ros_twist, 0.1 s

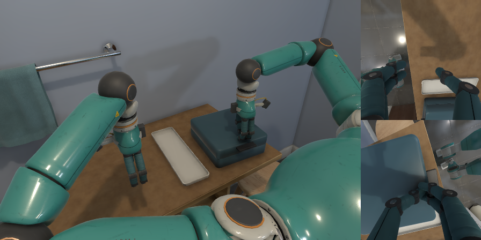R 394 -97 100, -3 1 -100, -92 39 3, 0, tips 0 1 142, 12 3 144, -12 1 145. L 401 298 170, 8 -2 -100, 98 -19 9, 60, tips 0 39 146, 12 -37 147, -12 -38 147. Camera -40 427 593, 71 -45 -54, -56 -83 -5

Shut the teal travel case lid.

right_twist: {linear: {x: 0.005, y: -0.009, z: 0.060}, angular: {x: 0.00, y: 0.00, z: 0.00}}
right_gripper: {position: 0.000}
right_thumb: {thumb_x: 0.000, thumb_y: 0.000, thumb_z: 0.000}
right_index: {index_x: 0.000, index_y: 0.000, index_z: 0.000}
right_middle: {middle_x: 0.000, middle_y: 0.000, middle_z: 0.000}
left_twist: {linear: {x: 0.001, y: 0.000, z: 0.000}, angular: {x: 0.00, y: 0.00, z: 0.00}}
left_gripper: {position: 0.060}
left_thumb: {thumb_x: 0.000, thumb_y: 0.000, thumb_z: 0.000}
left_index: {index_x: 0.000, index_y: 0.000, index_z: 0.000}
left_middle: {middle_x: 0.000, middle_y: 0.000, middle_z: 0.000}
